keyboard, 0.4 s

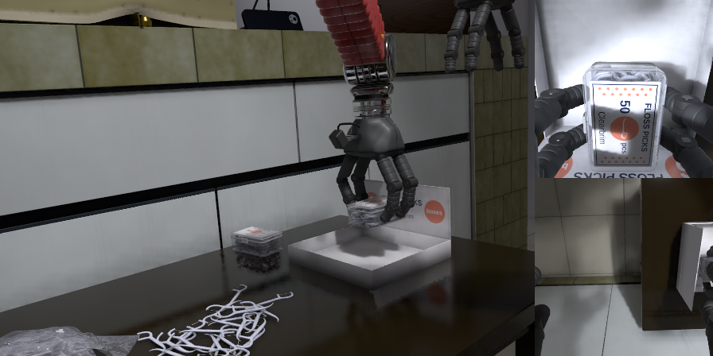R 371 -36 820, 0 100 0, -81 0 -58, 126, tips 18 -74 147, 18 74 147, -18 74 147, -18 -74 147. L 162 183 756, -1 100 0, -59 0 81, 51, tips 18 33 146, 18 -34 146, -18 -34 146, -18 33 146. Camera 260, -1 15 99, 100 8 0

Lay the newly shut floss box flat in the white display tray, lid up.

L> d1 w1 x15
